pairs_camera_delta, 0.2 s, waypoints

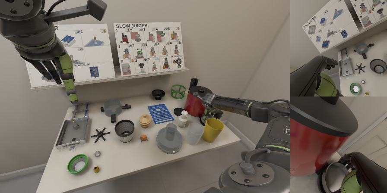R 422 144 787, -1 81 59, 87 -29 40, 81, tips 15 -1 124, 21 94 125, 4 95 125, -13 91 121, -28 91 108. L -196 -23 312, 0 81 58, 53 49 -69, 96, tips 15 12 123, 21 -106 124, 4 -106 125, -13 -107 122, -28 -104 102. Base. Head -32 36. Camera 618, 0 -81 -58

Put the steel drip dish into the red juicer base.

R: position x=+0 y=+11 z=+8 rotation rx=+0.1 ry=+0.4 rz=-0.4 grip=-14 thumb thumb_x=+0 thumb_y=+14 thumb_z=+2 index index_x=-1 index_y=-8 index_z=+1 middle middle_x=+0 middle_y=-5 middle_z=+0 ring ring_x=+0 ring_y=-1 ring_z=+0 little little_x=+0 little_y=+0 little_z=+0 | L: position x=+0 y=+0 z=+0 rotation rx=+0.1 ry=+0.0 rz=+0.0 | head pan=+0.0 tilt=+0.2
